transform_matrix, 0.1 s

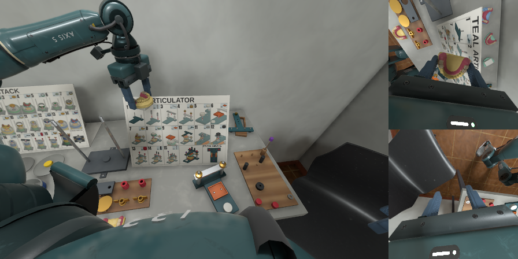R 362 -354 150, 0 0 -100, -78 63 0, 60. L 410 342 290, 0 1 -100, 100 -1 0, 69. Base. Head 22 44. Camera 105 31 539, 67 27 -70, 37 -93 0
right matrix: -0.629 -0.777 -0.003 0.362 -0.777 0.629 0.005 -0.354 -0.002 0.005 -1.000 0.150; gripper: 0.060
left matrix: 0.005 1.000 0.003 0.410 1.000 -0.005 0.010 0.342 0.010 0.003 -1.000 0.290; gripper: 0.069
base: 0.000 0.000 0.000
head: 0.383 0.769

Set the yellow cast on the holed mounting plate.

right matrix: -0.629 -0.777 -0.002 0.362 -0.777 0.629 0.005 -0.355 -0.002 0.005 -1.000 0.150
left matrix: 0.132 0.991 0.000 0.400 0.991 -0.132 -0.002 0.291 -0.002 0.001 -1.000 0.267; gripper: 0.059
head: 0.382 0.769
